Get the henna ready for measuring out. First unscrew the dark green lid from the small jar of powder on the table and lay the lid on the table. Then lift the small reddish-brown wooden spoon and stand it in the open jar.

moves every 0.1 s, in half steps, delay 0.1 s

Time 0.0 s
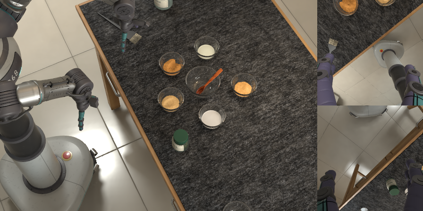C563 R442840418500600500532500595083t500450596i508549597m492549597e404768390 L470835481500600500468500405083t500550596i508451597m492451597e426759480

hold
R501498501501506504500t500504500i500496500m500496500 L503496494500510497500t500496500i500504500m500504500
R508498503505514511500t500505500i500495500m500495500 L506494486497524494500t500493500i500507500m500507500
R517496506511528520500 L515488472498546489500t500490500i500510500m500510500
R525492509517542530500t500504500i500496500m500496500 L524482458498572483500t500489500i500511500m500511500
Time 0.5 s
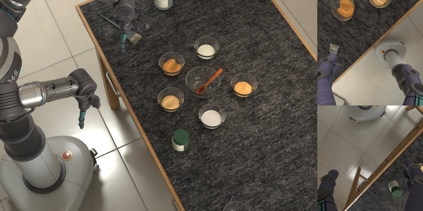C563 R444839419492600505542499591078t500455596i508544597m492544597e406771390 L472834477504600499451501413074t500543596i508458597m492458597e425758481

R532490511524552535500t500504500i500496500m500496500 L528478449499590479500t500492501i500502501m500502501
R534490512529556536500 L531476443502598476500t500483501i500513501m500513501
R532492511534558534500t500501500i500500499m500500499 L532474440505600473500t500504500i500501500m500501500
R532492511539560529500t500511501i500491501m500491501 L532474440508600471500t500503499i500501499m500501499
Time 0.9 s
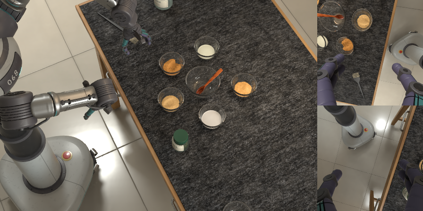C563 R451837422473591532575499566071t500458596i508541597m492541597e412784390 L479828465519598492407515466052t500531598i508467598m492467598e425758483

R532490511542560527500t500499500i500499500m500499500 L533476439514600468500t500504499i500499499m500499499
R532490511545560521500t500503500i500496500m500496500 L533476442517598465500t500495500i500504500m500504500
R532492511546558517500t500496499i500503499m500503499 L533474442521596464500t500476496i500519498m500519498
R531492512548558510500 L532474440525594463500t500497500i500501500m500501500
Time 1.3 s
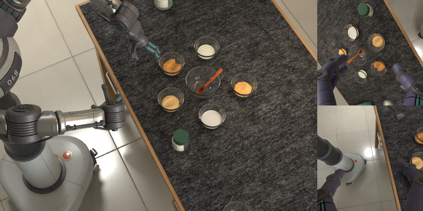C563 R458835425482569570597499526064t500462597i508537597m492537597e413792384 L487823452534593484416538539047t500529597i508471597m492471597e427760482

R531492512548560504500 L533476439529594461500t500506499i500495499m500495499
R528492512550560500500 L533476439531592460500t500512500
R529492514550558494500 L532476440534588457500
R528492515547558489500 L533476442540586455500i500498500m500498500
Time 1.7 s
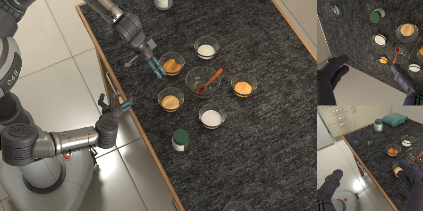C563 R465833428518538591598499481069t500459596i508539597m492539597e409797371 L495818439548585477475539589055t500534596i508467597m492467597e431764479

R526494516546558484500 L531476443541582453500
R526494516542556480500 L529476446541576456500
R524494511532546481500 L524480455536560463500
R517496506520532486500 L518488469525542474500
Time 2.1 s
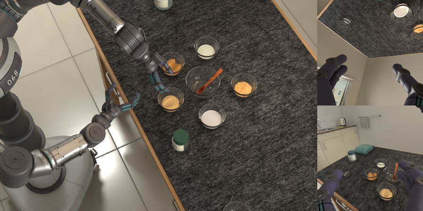C563 R471831431556506583583500444069t500459596i508540597m492540597e403815365 L501813427559575471535508593057t500534596i508466597m492466597e433769474

R508498503512518492500 L509492483513524485500
R503498503506508497500
L500498500501502499500
hold
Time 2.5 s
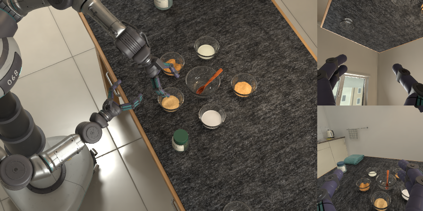C563 R473831432563500578578500437069t500459596i508540597m492540597e402822366 L503812425561573469545500589057t500534596i508466597m492466597e434770473

R500500500
hold
L499500501
R499504501 L499506501e501506504
R499512501e499518501 L500514500e503516503
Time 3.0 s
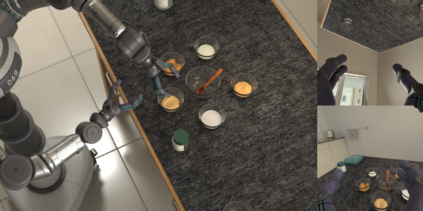C563 R473831432563500578578500437069t500459596i508540597m492540597e402822366 L503812425561573470545500589057t500534596i508466597m492466597e434771473

R500522500e500526500 L500522500e500524500
R500532500e500532500 L500530500e500532500
R500540500e500538500 L499538499e500538500
R500546500e499544501 L497546500e500540500
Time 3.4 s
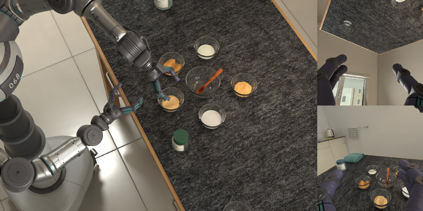C563 R473838432562500578578500438069t500459596i508540597m492540597e401830366 L503819425561573469545500589057t500534596i508466597m492466597e434778473

R500548500e499546501 L499548501e500542500
R500544500e500544500 L500544500e500542500
R499540501e500542500 L500540500e500542500
R499538501e500540500 L500540500e500542500
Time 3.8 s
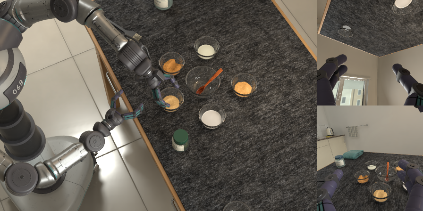C563 R473848432562500578578500438069t500459596i508540597m492540597e401839366 L503829425561573469545500589057t500534596i508466597m492466597e434787473

R499540499e500540500 L500540500e500540500
R499538499e500538500 L500538500e500538500
R500536500e500538500 L497536500e500538500
R500540500e500540500 L497540500e500540500
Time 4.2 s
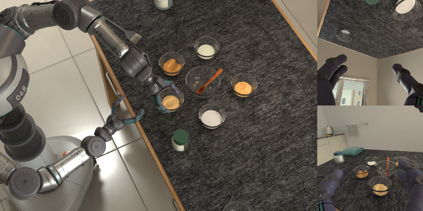C563 R473857432562500578578500438069t500459596i508540597m492540597e401848366 L503838425561573470545500589057t500534596i508466597m492466597e435795473

R500540500e500540500 L500540500e500540500
R500538500e500538500 L500538500e500540500
R499540501e500540500 L500540500e500540500
R499538501e500540500 L499540501e500540500
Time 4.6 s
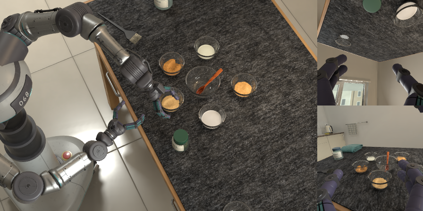C563 R473866432563500578578500437069t500459596i508540597m492540597e401857366 L503847425561573469545500589057t500534596i508466597m492466597e435804473

R500536500e500540500 L500536500e500540500
R500538500e500540500 L500538500e500540500
R500540500e500540500 L500538500e500540500
R500540500e500540500 L499540501e500540500
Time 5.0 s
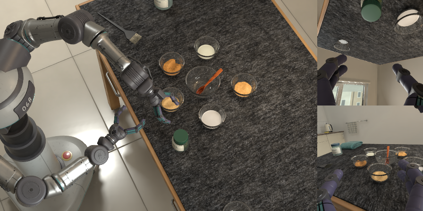C563 R473874432563500578578500437069t500459596i508540597m492540597e401865366 L503856425561573469545500589057t500534596i508466597m492466597e435813473

R500538500e500540500 L499540501e500540500
R499540501e500542500 L500540500e500540500
R499540501e500540500 L500538500e500540500
R500538500e500538500 L499538499e500540500
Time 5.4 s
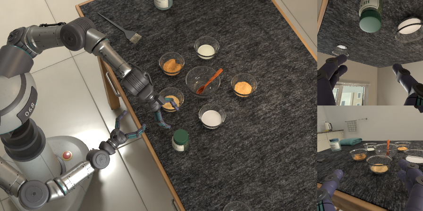C563 R473883432562500578578500438069t500459596i508540597m492540597e401874366 L503864425561573469545500589057t500534596i508466597m492466597e435822473

R499536499e501538499 L500536500e500538500
R499538499e500538500 L500538500e500538500
R500538500e500538500 L499538501e500538500
R500534500e501536499 L499534501e499538501
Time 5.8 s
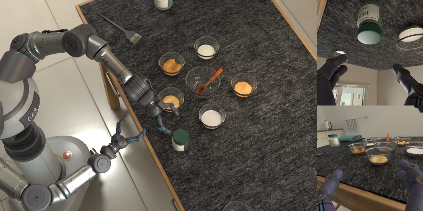C563 R473892432562500578578500438069t500459596i508540597m492540597e401883366 L503873425561573469545500589057t500534596i508466597m492466597e435830473

R500526500e502532496 L500526500e499538501
R500518500e501522499 L500516500e499526501
L500508500e500512500
R499502501
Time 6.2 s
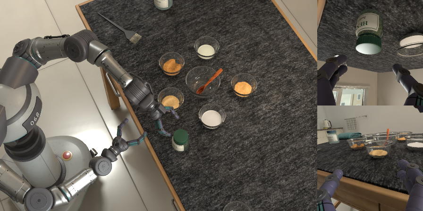C563 R473895432563500578578500437069t500459596i508540597m492540597e402887366 L503877425561573469545500589057t500534596i508466597m492466597e434836473

hold
hold
L503510497
L507520493
L514532489
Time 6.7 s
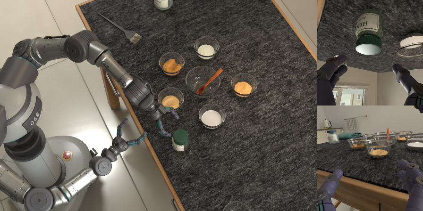C563 R473896432562500578578500438069t500459596i508540597m492540597e402887366 L503878425561573469545500589057t500534596i508466597m492466597e435837472

L520538486
L522536485
L517530486t500497500i500502500m500502500
L512520492t500494500i500505500m500505500
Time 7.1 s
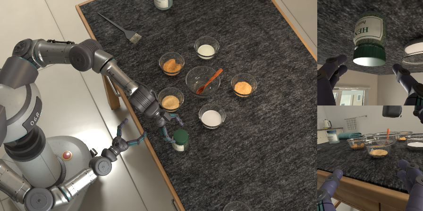C563 R473896432562500578578500438069t500459596i508540597m492540597e402887366 L508886422561573470545500589057t500534596i508466597m492466597e438846468

L507510496t500491500i500509500m500509500
L504504499t500490500i500511500m500511500
Lt500495500i500512500m500512500
Lt500505500i500506500m500501500
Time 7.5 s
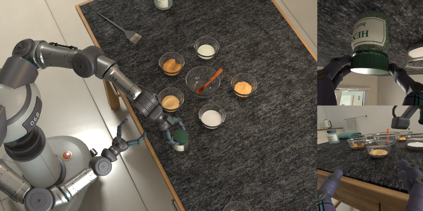C563 R473896432562500578578500438069t500459596i508540597m492540597e402887366 L509888421561573469545500589043t500528596i508474597m492473597e439848467

Lt500495499i500505499m500505499
Lt500483497i500509498m500510498
Lt500475494i500513497m500515497
Lt500478495i500514497m500515497
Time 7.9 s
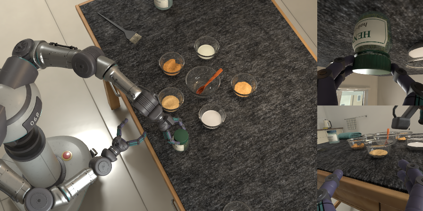C563 R473896432562500578578500438069t500459596i508540597m492540597e402888366 L509888421561573469545500589041t500528596i508476597m492475597e439848467

Lt500476493i500519495m500520495
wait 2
L499496501
L494494505500502500500
L484492515499510499500
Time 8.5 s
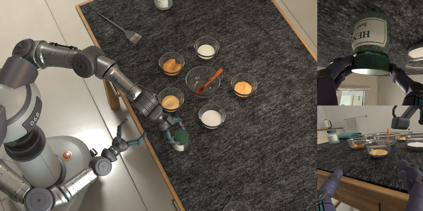C563 R473896432562500578578500438069t500459596i508540597m492540597e402888366 L509888421561573469545500589040t500527596i508476597m492475597e438847468

L471490527499520499500
L458492543500534500500
L446496551501544501500
L443498553500546500500
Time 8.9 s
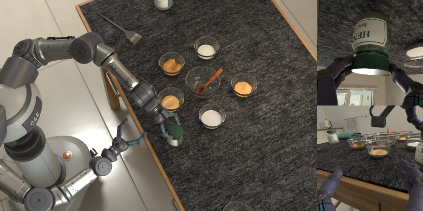C563 R473896432562500578578500438069t500459596i508540597m492540597e402888366 L502886428554573458561500579040t500527596i508476597m492475597e438839484

L442498555500548500500
L443500553500548500500
L446500551500544500500
L456502541500534500500
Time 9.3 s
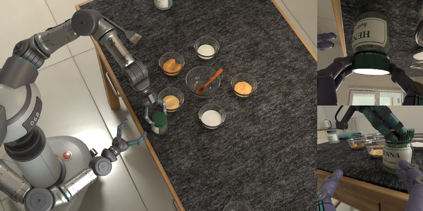C563 R473896432562500578578500438069t500459596i508540597m492540597e402888366 L489886439536573442585500553040t500527596i508476597m492475597e435842505

L468506527500524500500
L483508514500512500500
L494508505t500482496i500514497m500515497
Lt500494499i500505499m500505499
